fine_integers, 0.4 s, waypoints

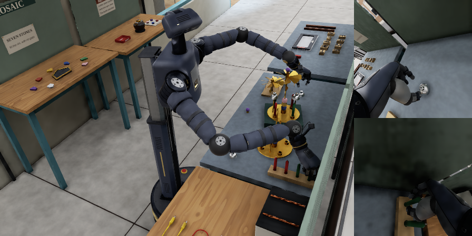R 686 -334 60, 0 0 -100, 76 -66 0, 21, tips 15 30 124, 23 65 125, 6 66 125, -10 40 66, -21 39 59. L 676 401 80, 0 0 -100, -87 -49 0, 23, tips 15 -21 125, 15 -73 126, 7 -44 74, -10 -41 66, -21 -40 59. Base. Camera 503 -1385 1103, -28 76 -58, 96 27 -11
68554,-33406,5985,28571,13033,43,2056,1530,2960,12381,2347,6468,12503,622,6564,12535,-991,4031,6567,-2135,3916,5943,67615,40105,8041,27082,-15884,68,2297,1548,-2056,12471,1537,-7335,12588,660,-4371,7371,-967,-4064,6640,-2102,-3951,5906,0,0,0

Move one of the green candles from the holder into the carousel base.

68563,-33474,5940,28484,13154,-69,1382,1524,3203,12388,2348,6138,12512,624,6094,12465,-1003,4014,6584,-2087,3907,5915,67711,40060,7992,27049,-15832,214,2313,1556,-2134,12472,1536,-7328,12586,659,-4408,7302,-970,-4067,6500,-2078,-3954,5909,10,0,-6
